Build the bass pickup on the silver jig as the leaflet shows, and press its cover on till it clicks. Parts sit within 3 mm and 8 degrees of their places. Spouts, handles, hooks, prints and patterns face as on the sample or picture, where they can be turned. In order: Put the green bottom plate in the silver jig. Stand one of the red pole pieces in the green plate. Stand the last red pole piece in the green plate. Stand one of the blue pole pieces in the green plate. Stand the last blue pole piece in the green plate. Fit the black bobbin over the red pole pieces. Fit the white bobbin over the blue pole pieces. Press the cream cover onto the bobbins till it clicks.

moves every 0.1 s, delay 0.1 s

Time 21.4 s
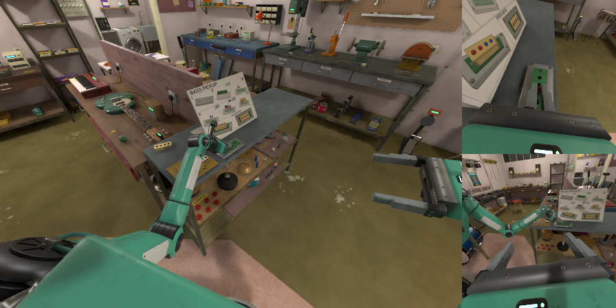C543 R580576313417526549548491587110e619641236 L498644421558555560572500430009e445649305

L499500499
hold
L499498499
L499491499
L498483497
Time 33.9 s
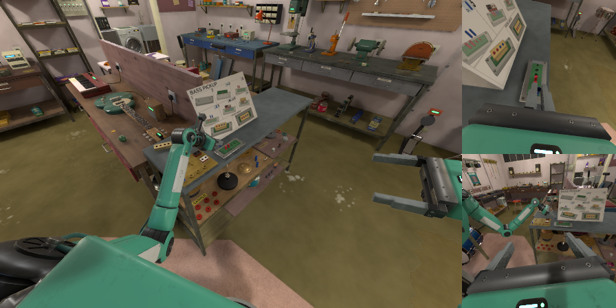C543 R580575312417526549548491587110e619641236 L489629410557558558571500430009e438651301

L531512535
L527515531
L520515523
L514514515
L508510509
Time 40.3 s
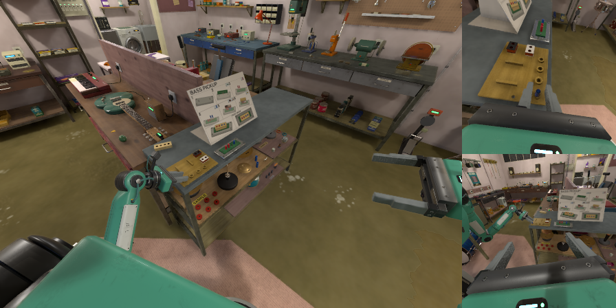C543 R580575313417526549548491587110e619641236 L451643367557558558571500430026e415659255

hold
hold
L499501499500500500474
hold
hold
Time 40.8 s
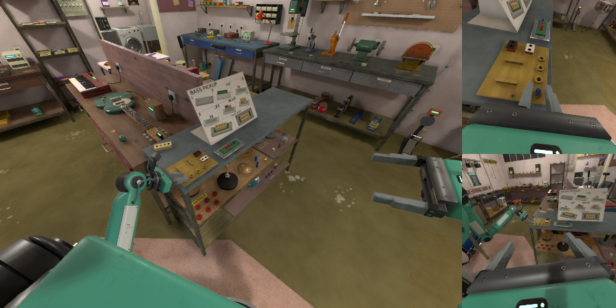C543 R580575313417526549548491587110e619641236 L451644367557558558571500430020e415659254

hold
L500499500
L500491500
L501481501e498499518
L505474512e500498533
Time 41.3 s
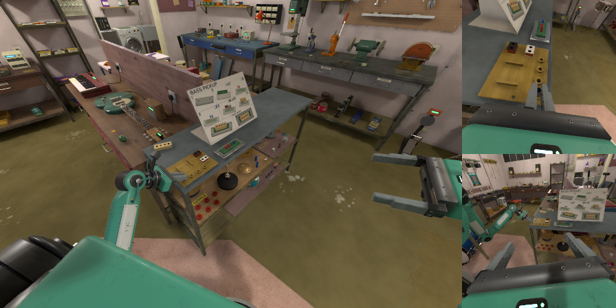C543 R580575313417526549548491587110e619641236 L451641367557558558571500430009e415659255

L511472525e501495548
L518471535e504492558
L522472539e508489560
L525474540e512487559
L527477540e516485555
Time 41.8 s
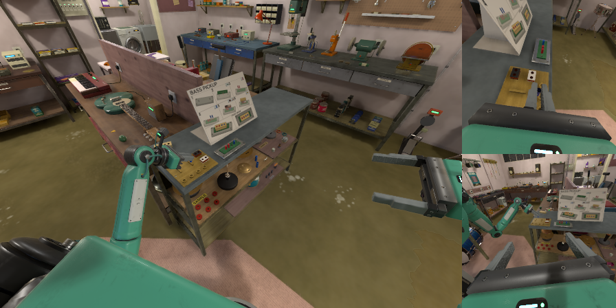C543 R580576313417526549548491587110e619641236 L459627383557558558571500430009e416656278

L529481541e520484551
L530485542e522483547
L533490541e524483543
L535494541e526482538
L536498540e528482534
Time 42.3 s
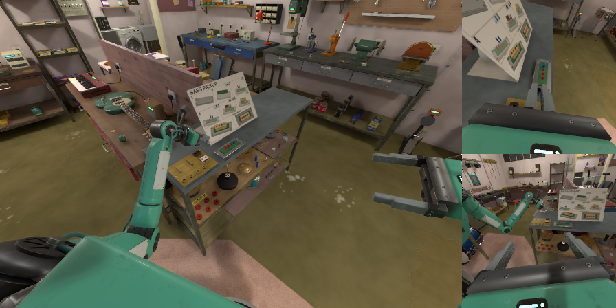C543 R580575312417526549548491587110e619640236 L475618405557559558571500430009e426648303

L537503539e528483529
L538511536e528485523
L538518531e528488517
L534529522e524495507
L529537512e519502499
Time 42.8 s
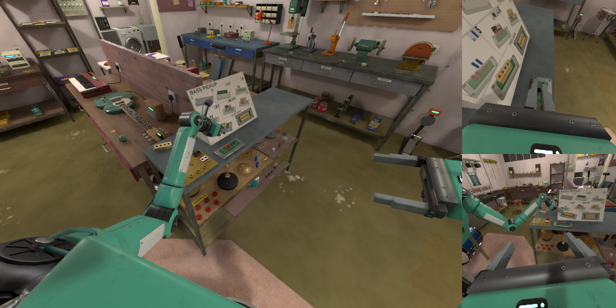C543 R580576312417526549548491587110e619641235 L494623424557558558571500430009e440641316

L519535502
L509529495
L504520493
L501514494
L500509497
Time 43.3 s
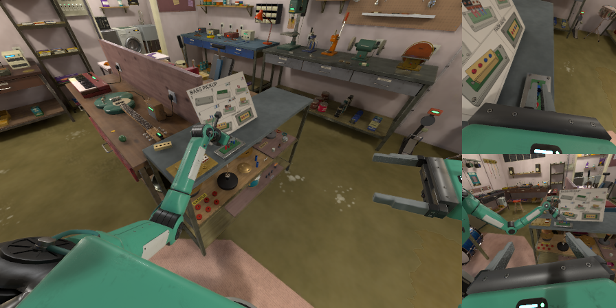C543 R580575312417526549548491587110e619640235 L502637425557558558571500430009e445644312

L500508499
L500506499
L499504499
hold
hold
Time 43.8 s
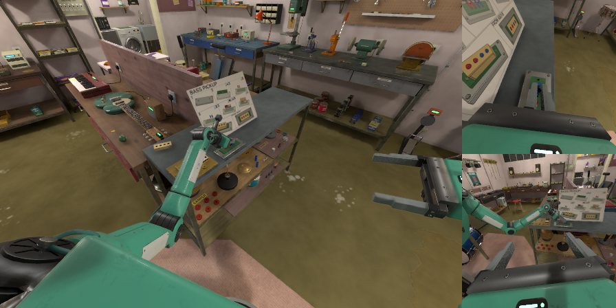C543 R580575312417526549548491587110e619640235 L502640425557558558571500430009e444645311

hold
L498502499500499500500
L497505499
L498507499
L498508499
L499511499
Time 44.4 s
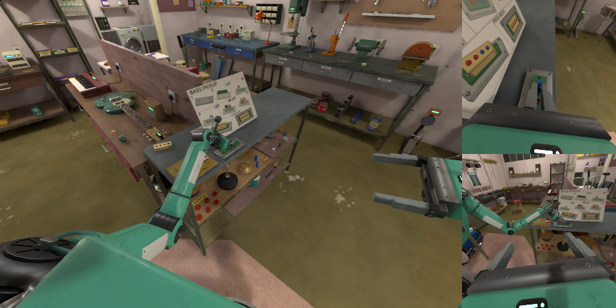C543 R580575312417526549548491587110e619640236 L501642425557558559572500431009e444645310

L499514499499500501500e504501499
L499513499e504500499
hold
hold
hold
L499506499
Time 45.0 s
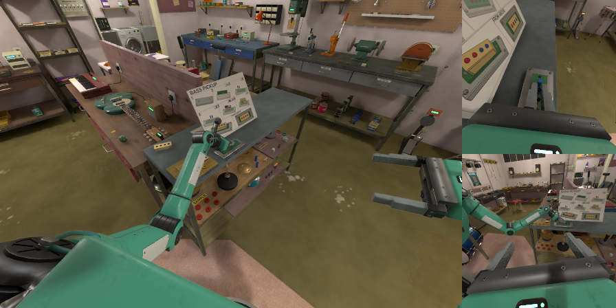C543 R580576313417526549548491587110e619641236 L501643425557557559572500431009e445646310

L499501499498500501517
L499500499
hold
L499499498500500501500
L499498499
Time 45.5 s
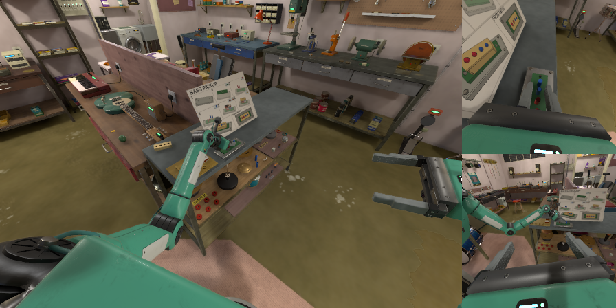C543 R580575312417526549548491587110e619640235 L501643424556558558572500431026e444646310

L499490499
L497482499
L483480493
L467483487500500499516e482502497
L455488482e475506490
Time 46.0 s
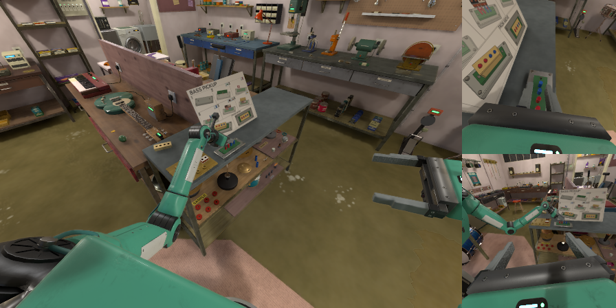C543 R580575312417526549548491587110e619640235 L496636423556559559572500431026e442645311

L450493481501500499500e470506487
L448499481e467507484
L449504481501501499500e468506482
L452509482e471506480
L457512483e475505480
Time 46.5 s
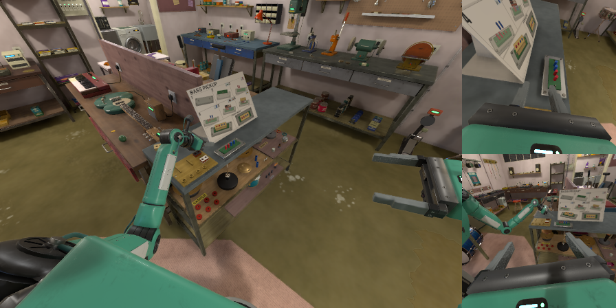C543 R580575312417526549548491587110e619641236 L471634413557557559572500430042e427649302

L467514487501500500500
L478512491
L487510495
L492507497
L495505498
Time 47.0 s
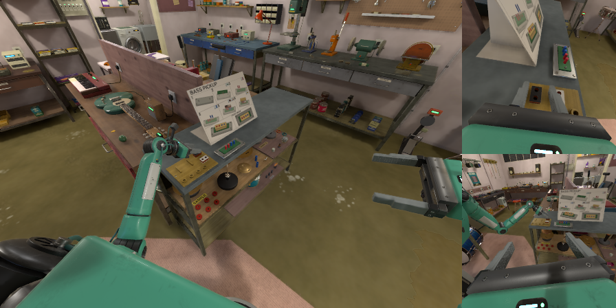C543 R580575312417526549548491587110e619641236 L458640408557556560572501430042e418652293

L497503498
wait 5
L500501499
hold
hold
hold
L503505501500500499500
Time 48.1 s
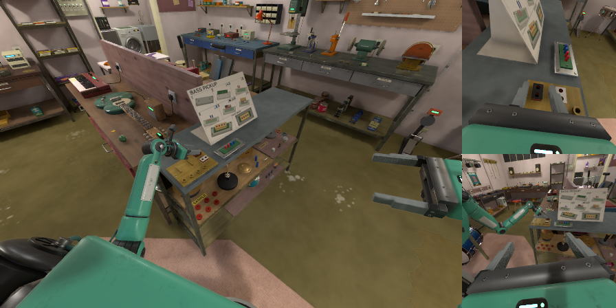C543 R580575312417526549548491587110e619641236 L457641408557556560572501430042e417652292

L505510504
L504511504
L502509502
L501508500
L500506499
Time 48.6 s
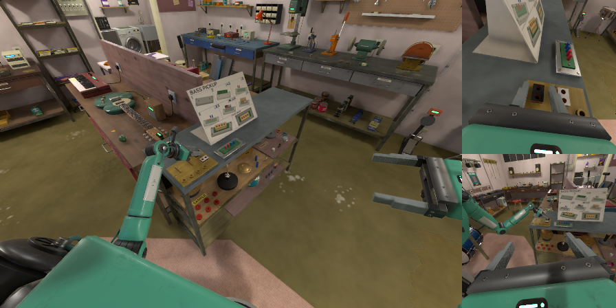C543 R580575312417526549548491587110e619640236 L458645409558556559572500430042e418652292

L500503499
L500502499
L500501499500500500481
hold
hold
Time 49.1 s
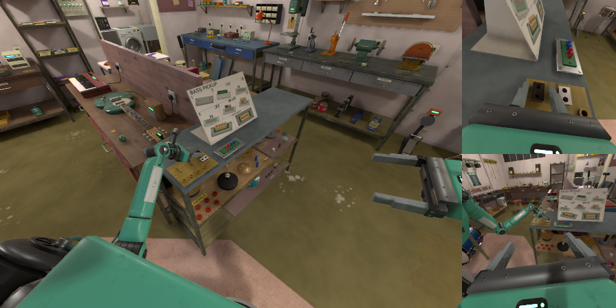C543 R580575312417526549548491587110e619641236 L458647409558556559572500430036e418653291

hold
L500499500
L500491500500500500496e502497507
L501481500e502496511
L511475501e506494516
L523474504e511493520
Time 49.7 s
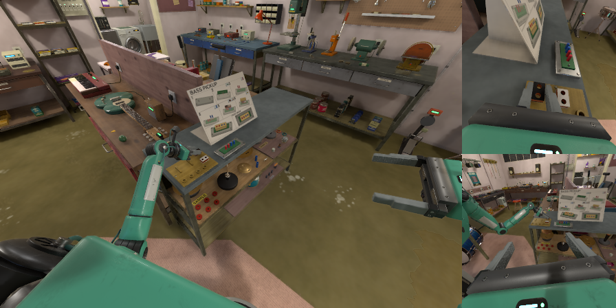C543 R580575312417526549548491587110e619641236 L459643410558556559572500430026e419652293

L534477508e519492523
L541481510e524493524
L545488510e527494522
L545494510e528494518
L543501510e528494514
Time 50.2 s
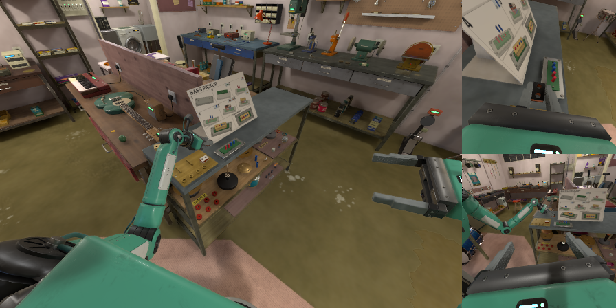C543 R580575312417526549548491587110e619640236 L476632414558556559572500430026e428649303

L538505509e525495511
L529507506e519497508
L519507504e514498505
L512506502
L507506501
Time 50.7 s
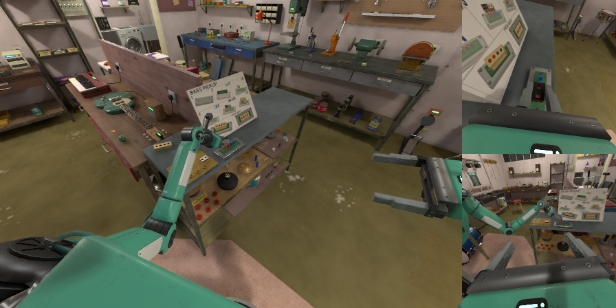C543 R580575312417526549548491587110e619641235 L494634418558556559572500430026e439648307

L503506500
L501507499
L499506499
L499504499
hold
